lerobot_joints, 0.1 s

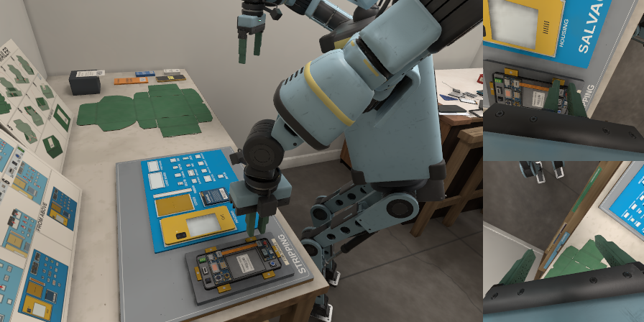R joints 139 0 -85 81 -67 98 -96, 425 77 271, 0 0 -100, 0 100 0, 110. L joints 48 135 -70 126 -67 39 -56, 182 570 54, 0 -1 -100, -71 -71 0, 15. Torso joints 418. Base. Camera 50 990 518, 32 -77 -56, -91 -42 5
{"right_j1.pos": 139.1, "right_j2.pos": -0.2, "right_j3.pos": -85.4, "right_j4.pos": 81.0, "right_j5.pos": -67.2, "right_j6.pos": 97.7, "right_j7.pos": -96.3, "right_grip.pos": 100, "left_j1.pos": 47.6, "left_j2.pos": 134.9, "left_j3.pos": -70.1, "left_j4.pos": 126.4, "left_j5.pos": -67.1, "left_j6.pos": 38.5, "left_j7.pos": -56.1, "left_grip.pos": 14, "t1.pos": 418.5, "forward.pos": 0.0, "left.pos": 0.0, "turn_left.pos": 0.0}

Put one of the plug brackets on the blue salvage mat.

{"right_j1.pos": 139.1, "right_j2.pos": -0.2, "right_j3.pos": -85.4, "right_j4.pos": 81.1, "right_j5.pos": -67.2, "right_j6.pos": 97.7, "right_j7.pos": -96.2, "right_grip.pos": 100, "left_j1.pos": 45.3, "left_j2.pos": 134.6, "left_j3.pos": -70.0, "left_j4.pos": 126.6, "left_j5.pos": -69.5, "left_j6.pos": 37.5, "left_j7.pos": -53.8, "left_grip.pos": 14, "t1.pos": 418.4, "forward.pos": 0.1, "left.pos": -0.1, "turn_left.pos": 0.0}
